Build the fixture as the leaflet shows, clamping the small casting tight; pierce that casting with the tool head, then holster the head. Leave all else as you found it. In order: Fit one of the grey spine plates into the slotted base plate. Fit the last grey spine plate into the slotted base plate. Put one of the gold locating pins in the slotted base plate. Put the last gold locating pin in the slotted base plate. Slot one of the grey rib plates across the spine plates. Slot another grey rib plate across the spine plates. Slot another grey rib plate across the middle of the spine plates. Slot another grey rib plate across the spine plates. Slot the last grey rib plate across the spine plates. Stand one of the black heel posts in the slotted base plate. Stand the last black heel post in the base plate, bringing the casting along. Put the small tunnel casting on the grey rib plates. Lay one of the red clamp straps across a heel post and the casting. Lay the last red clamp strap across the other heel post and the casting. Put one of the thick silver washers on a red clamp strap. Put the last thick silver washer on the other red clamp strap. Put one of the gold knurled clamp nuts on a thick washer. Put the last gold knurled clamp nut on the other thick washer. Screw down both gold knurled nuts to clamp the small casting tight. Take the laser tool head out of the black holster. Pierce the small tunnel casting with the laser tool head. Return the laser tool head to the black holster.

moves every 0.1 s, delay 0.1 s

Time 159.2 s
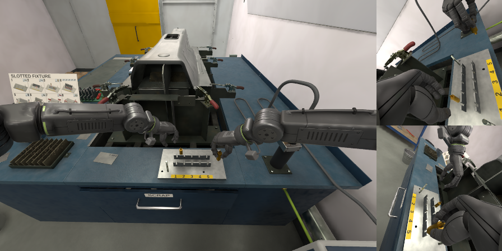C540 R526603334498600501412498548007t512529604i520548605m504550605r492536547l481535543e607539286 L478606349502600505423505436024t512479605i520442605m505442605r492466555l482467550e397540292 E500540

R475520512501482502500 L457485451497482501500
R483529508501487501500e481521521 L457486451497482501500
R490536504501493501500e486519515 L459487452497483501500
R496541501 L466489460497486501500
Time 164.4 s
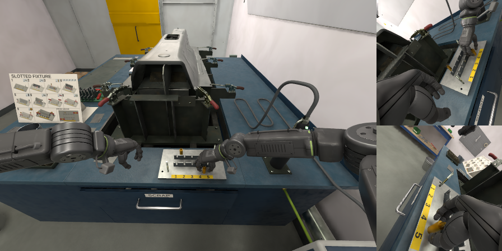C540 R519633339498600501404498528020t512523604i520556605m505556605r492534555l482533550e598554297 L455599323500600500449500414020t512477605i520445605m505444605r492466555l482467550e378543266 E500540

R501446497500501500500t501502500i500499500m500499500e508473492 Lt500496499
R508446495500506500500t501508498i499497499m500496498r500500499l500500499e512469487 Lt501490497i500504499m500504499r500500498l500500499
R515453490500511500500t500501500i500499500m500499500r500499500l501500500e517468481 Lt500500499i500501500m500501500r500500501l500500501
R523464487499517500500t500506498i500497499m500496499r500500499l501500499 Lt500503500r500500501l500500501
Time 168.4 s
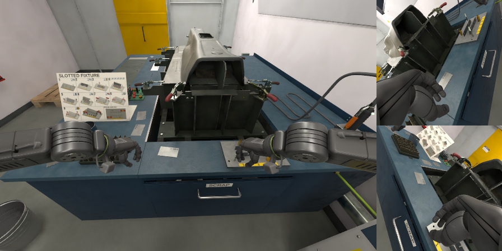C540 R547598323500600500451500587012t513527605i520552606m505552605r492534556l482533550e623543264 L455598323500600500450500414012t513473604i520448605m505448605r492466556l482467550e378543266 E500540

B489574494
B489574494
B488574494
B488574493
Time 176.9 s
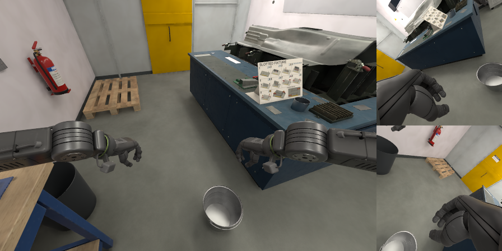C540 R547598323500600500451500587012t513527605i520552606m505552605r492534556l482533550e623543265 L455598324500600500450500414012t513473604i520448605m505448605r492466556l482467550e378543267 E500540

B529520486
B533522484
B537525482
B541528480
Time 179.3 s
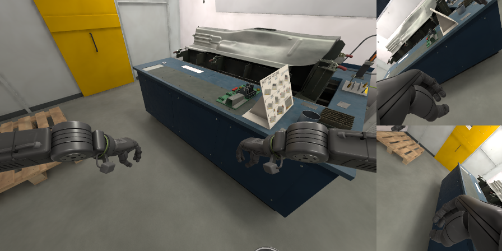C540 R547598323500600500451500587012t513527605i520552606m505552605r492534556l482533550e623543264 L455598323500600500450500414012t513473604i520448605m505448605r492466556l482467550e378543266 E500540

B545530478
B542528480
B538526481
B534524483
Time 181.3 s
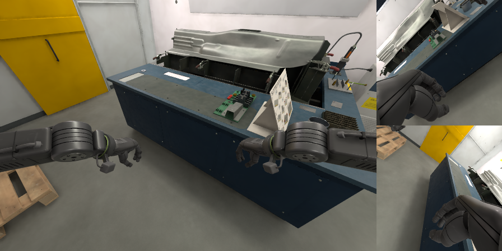C540 R547598323500600500451499587012t513527605i520552606m505552605r492534556l482533550e623543265 L455598324500600500450500414012t513473604i520448605m505448605r492466556l482467550e378543267 E500540

B541528480
B544531478
B547533476
B550535475
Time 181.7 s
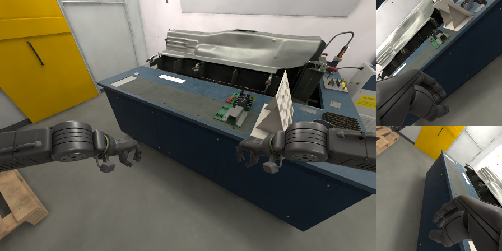C540 R547598323500600500451500587012t513527605i520552606m505552605r492534556l482533550e623543264 L455598324500600500450500414012t513473604i520448605m505448605r492466556l482467550e378543267 E500540

B552536474
B555538473
B557540472
B559541471
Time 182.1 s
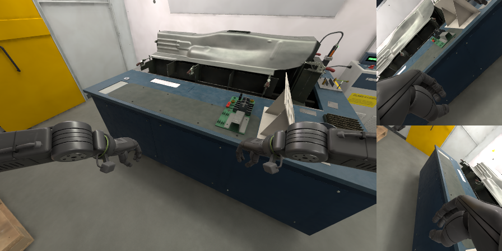C540 R547598323500600500451500587012t513527605i520552606m505552605r492534556l482533550e623543264 L455598324500600500450500414012t513473604i520448605m505448605r492466556l482467550e378543267 E500540

B560541470
B561542470
B561542469
B562542469
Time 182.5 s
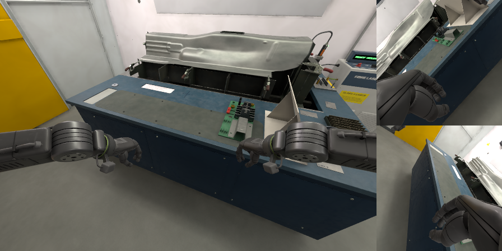C540 R547598323500600500451500587012t513527605i520552606m505552605r492534556l482533550e623543264 L455598324500600500450500414012t513473604i520448605m505448605r492466556l482467550e378543267 E500540

B562543470
B561543470
B560541470
B558540471
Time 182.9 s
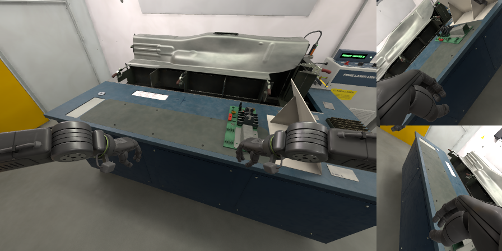C540 R547598323500600500451500587012t513527605i520552606m505552605r492534556l482533550e624543264 L455599323500600500450500414012t513473604i520448605m505448605r492466556l482467550e378543266 E500540

B557539472
B555538473
B552537474
B549535475
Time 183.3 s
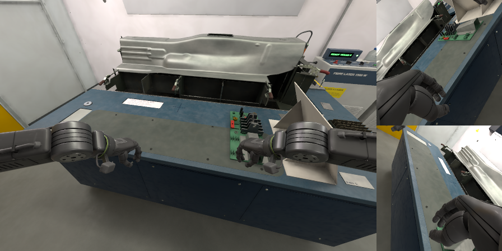C540 R547598322500600500451500587012t513527605i520552606m505552605r492534556l482533550e623543263 L455598323500600500450500414012t513473604i520448605m505448605r492466556l482467550e378543266 E500540

B547533476
B544531478
B540528480
B536525482
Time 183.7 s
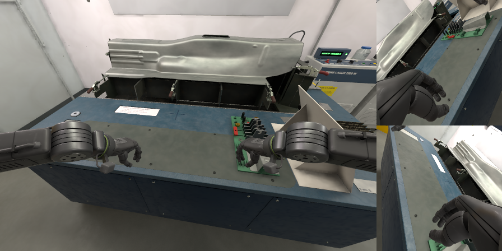C540 R547598322500600500451500587012t513527605i520552606m505552605r492534556l482533550e623543263 L455599323500600500450500414012t513473604i520448605m505448605r492466556l482467550e378543266 E500540

B533523484
B529520486
B524517488
B519514490
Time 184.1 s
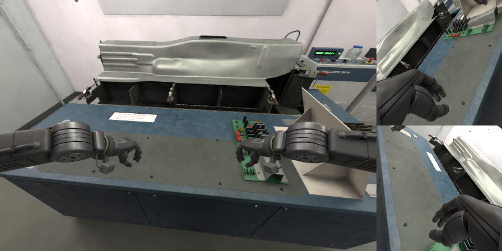C540 R547598322500600500451500587012t513527605i520552606m505552605r492534556l482533550e623543263 L455599323500600500450500414012t513473604i520448605m505448605r492466556l482467550e378543266 E500540

B515511492
B510508495
B506504497
hold
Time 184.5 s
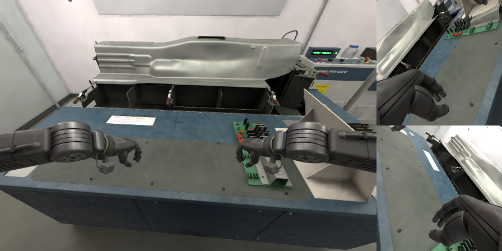C540 R547598322500600500451500587012t513527605i520552606m505552605r492534556l482533550e624543263 L455598323500600500450500414012t513473604i520448605m505448605r492466556l482467550e378543266 E500540

hold
hold
hold
hold
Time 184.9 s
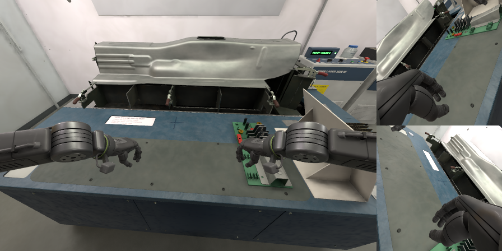C540 R547598323500600500451500587012t513527605i520552606m505552605r492534556l482533550e623543264 L455598324500600500450500414012t513473604i520448605m505448605r492466556l482467550e378543267 E500540

R511501516500504500500
R523503532500508500500
R534504546500511500500
R539505552500513500500
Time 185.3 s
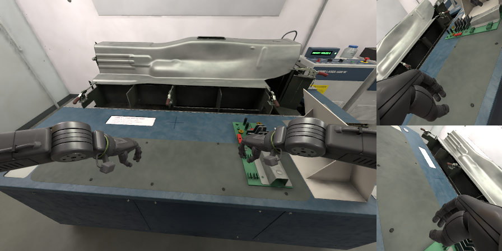C540 R553599331500600500457500590012t513527605i520552606m505552605r492534556l482533550e623543265 L455598324500600500450500414012t513473604i520448605m505448605r492466556l482467550e378543267 E500540

R541505555500514500500e493497514
R541505556501514500500e491496517
R541505556501514499500e489496520
R541505556501514499500e486498524
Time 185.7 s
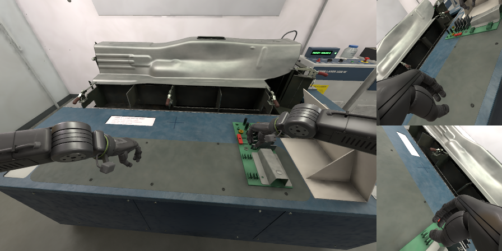C540 R567601350499600499472501596012t513527605i520552606m505552605r492534556l482533550e620542270 L455598323500600500450500414012t513473604i520448605m505448605r492466556l482467550e378543266 E500540

R542505556501514499500e484498526
R542505556501514499500
R542505556501514499500
R541505557501514499500
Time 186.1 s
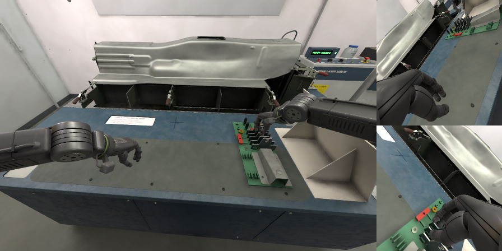C540 R581603369499600499487501599012t513527605i520552606m505552605r492534556l482533550e614542280 L455598323500600500450500414012t513473604i520448605m505448605r492466556l482467550e378543266 E500540

R541505557501514499500
R539506555502514499500
R533510545502512499500
R524512533502509499500
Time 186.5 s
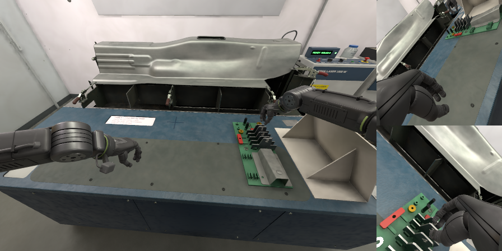C540 R595606388499600499503501600012t513527605i520552606m505552605r492534556l482533550e604548292 L455598323500600500450500414012t513473604i520448605m505448605r492466556l482467550e378543266 E500540

R514510519
R507505508
hold
hold
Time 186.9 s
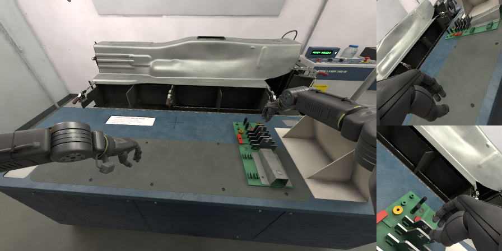C540 R598609393500600500507500600012t513527605i520552606m505552605r492534556l482533550e599551296 L455598323500600500450500414012t513473604i520448605m505448605r492466556l482467550e378543266 E500540

hold
R500500499500501500500
hold
hold
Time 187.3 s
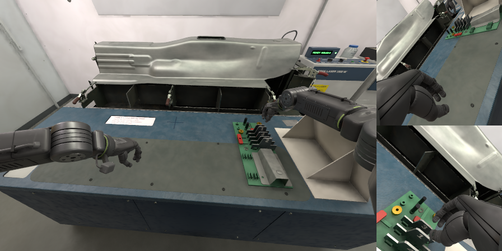C540 R599609393500600500508500600012t513527605i520552606m505552605r492534556l482533550e599551296 L455598323500600500450500414012t513473604i520448605m505448605r492466556l482467550e378543266 E500540

hold
hold
hold
R498499498
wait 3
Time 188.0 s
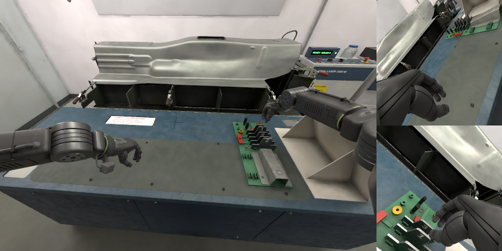C540 R598609393500600500508500600012t513527605i520552606m505552605r492534556l482533550e599551296 L455598323500600500450500414012t513473604i520448605m505448605r492466556l482467550e378543266 E500540

R501509498
R502520497e497510503
R502526497e496512503
R501526498e494512505
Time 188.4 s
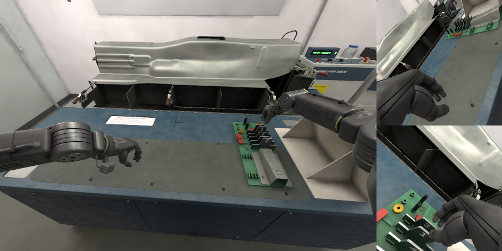C540 R599614393500600500508500600012t513527605i520552606m505552605r492534556l482533550e599553296 L455598323500600500450500414012t513473604i520448605m505448605r492466556l482467550e378543266 E500540

R500523499
R500521498
R500513498501500500500
hold
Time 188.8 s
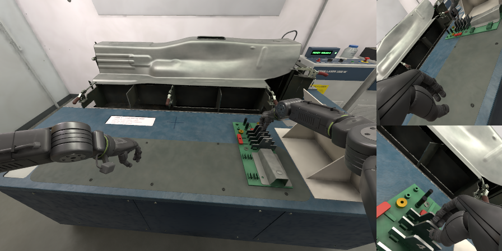C540 R599622393500600500508500600012t513527605i520552606m505552605r492534556l482533550e597557297 L455598323500600500450500414012t513473604i520448605m505448605r492466556l482467550e378543266 E500540

hold
R500500498
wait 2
Rt500505500i500494500m500495500
hold
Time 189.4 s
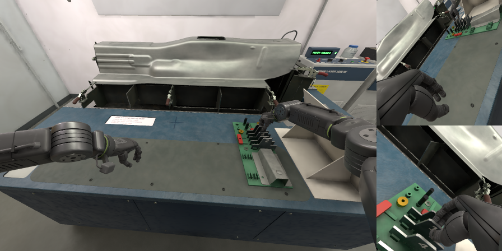C540 R599622393500600500508500600012t513527605i520552606m505552605r492534556l482533550e598557297 L455598323500600500450500414012t513473604i520448605m505448605r492466556l482467550e378543266 E500540

Rt500505500i500493500m500495500
Rt500505500i500493499m500495500
Rt500501500i500498499m500495500
Rt500505498i499496498m500499499
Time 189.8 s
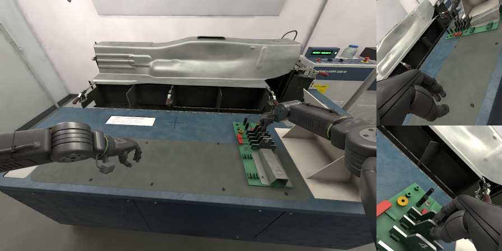C540 R599622393500600500508500600002t513531605i520545606m505546606r492534556l482533550e598557297 L455598323500600500450500414012t513473604i520448605m505448605r492466556l482467550e378543266 E500540

Rt501513495i498494498m500497497r500500498l501500498
Rt502519492i498491497m499494496
Rt502519492i498490496m499493496r500500497
Rm499492496l500500498
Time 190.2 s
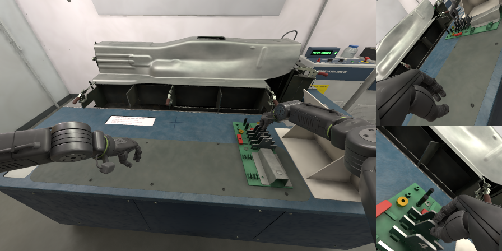C540 R599622393500600500508500600000t513532604i521545606m505545605r492534553l483533548e598557297 L455598323500600500450500414012t513473604i520448605m505448605r492466556l482467550e378543266 E500540

Ri497490496r500500498
Rr500500498l500500498
Rr500500498l501500498
hold
R500496499r500500498l500500498
R500484499 L498499501
R500469499 L497499504
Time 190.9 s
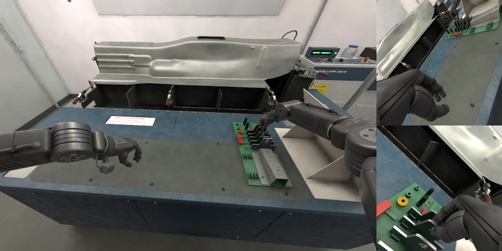C540 R599622392500600500508500600000t513532604i520545606m504545605r492533550l482533545e598557297 L455598323500600500450500414012t513473604i520448605m505448605r492466556l482467550e378543266 E500540

R499455498r500501498l500501499
R498447496500499500500
R493446490500498500500
R486451481500495500500e515469484
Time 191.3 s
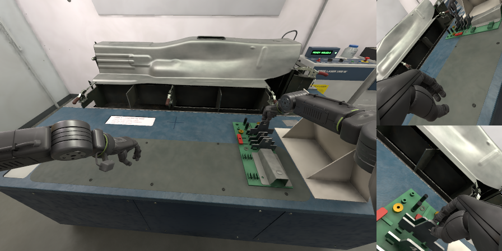C540 R599610392500600500508500600000t512532604i520545606m504545605r492534548l482534544e600551295 L454598324500600500450500414012t513473604i520448605m505448605r492466556l482467550e378543266 E500540

R475466467500492500500i497489496r499501499l500501499e523473475
R466482454499489500500e527480470
R461494446499487500500e529489466
R458498443499486501500e526493467
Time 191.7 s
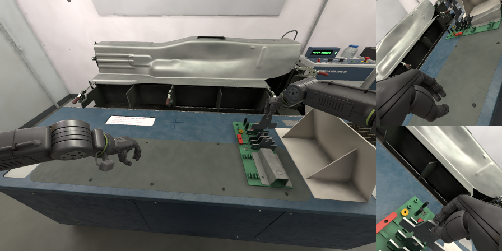C540 R590597381501600501498499600000t512532604i519545606m504545605r491535547l482535543e610541284 L454598324500600500450500414012t513473604i520448605m505448605r492466556l482467550e378543266 E500540

R458500443499486501500e522496470
R457500443499486501500
R457500443499486501500
R457500443499486500500
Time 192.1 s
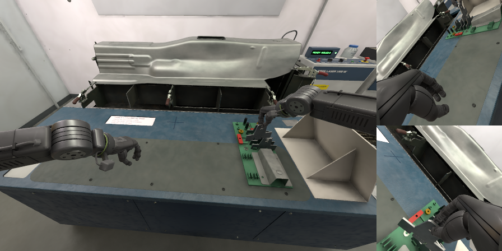C540 R576597363501600501482499598000t512532604i519545606m504545605r491535547l482535543e617540274 L454598325500600500450500414012t513473604i520448605m505448605r492466556l482467550e378543266 E500540

R458501443499486500500
R458500443499486500500e509501484
R458500443498485501500e507501487
R458500444498485501500e504500491
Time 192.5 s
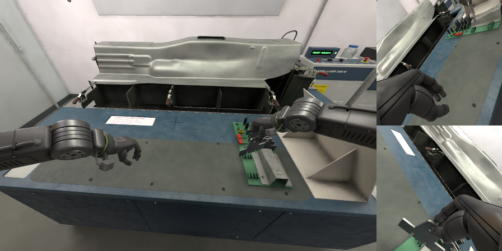C540 R562598344501600501467499594000t512532604i519545606m504545605r491535547l482535543e621541267 L454598325500600500450500414012t513473604i520448605m505448605r492466556l482467550e378543266 E500540

R459501446499486501500e503501494
R463501451499488501500e500499498
R475500466499492500500e500499500
R487500481499495500500e499499501
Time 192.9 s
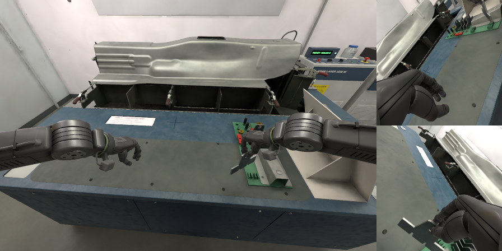C540 R549598327500600501453499588000t512533604i519545606m504545605r491535547l482535543e622541265 L454598325500600500450500414012t513473604i520448605m505448605r492466556l482467550e378543266 E500540

hold
hold
hold
hold
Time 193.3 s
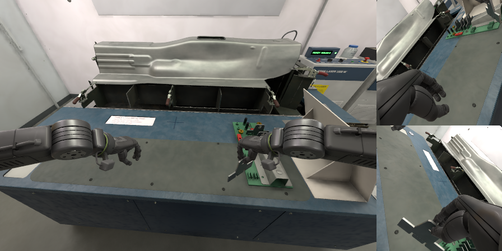C540 R547598324500600500450500587000t512533604i519545606m504545605r491535547l482535543e622541265 L454598325500600500450500414012t513473604i520448605m505448605r492466556l482467550e378543266 E500540

hold
hold
Rt502517493r500501500 L499500499
hold
